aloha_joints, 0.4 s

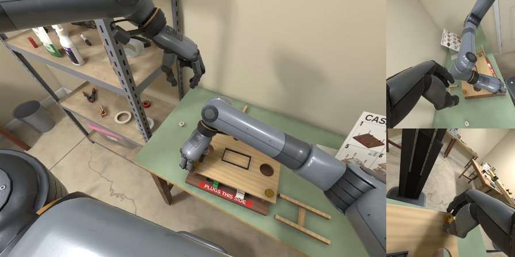R joints 54 19 -64 95 92 -85 -71, 376 106 931, -1 -1 -100, -86 50 0, 29, tips 17 24 123, 26 70 125, 6 69 125, -13 41 67. L joints 86 98 -70 128 126 -56 -25, 470 178 1198, -1 0 -100, -34 94 0, 32, tips 17 -22 123, 26 -71 125, 6 -71 125, -13 -40 66. Torso joints 747. Base. Camera 120 25 1493, 56 20 -80, 34 -94 0
[1.499, 1.714, -1.215, 2.240, 2.199, -0.979, -0.436, 0.34, 0.017, -0.022, 0.123, 0.026, -0.071, 0.125, 0.006, -0.071, 0.125, -0.013, -0.040, 0.066, 0.948, 0.332, -1.120, 1.655, 1.611, -1.477, -1.246, 0.30, 0.017, 0.024, 0.123, 0.026, 0.070, 0.125, 0.006, 0.069, 0.125, -0.013, 0.041, 0.067, 0.747, 0.000, 0.000, 0.000]

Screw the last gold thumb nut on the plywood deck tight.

[1.499, 1.714, -1.215, 2.240, 2.199, -0.979, -0.436, 0.34, 0.017, -0.022, 0.123, 0.026, -0.071, 0.125, 0.006, -0.071, 0.124, -0.013, -0.040, 0.066, 0.947, 0.332, -1.120, 1.655, 1.610, -1.477, -1.245, 0.18, 0.017, 0.028, 0.123, 0.025, 0.065, 0.124, 0.006, 0.061, 0.124, -0.013, 0.041, 0.067, 0.747, 0.000, 0.000, 0.000]
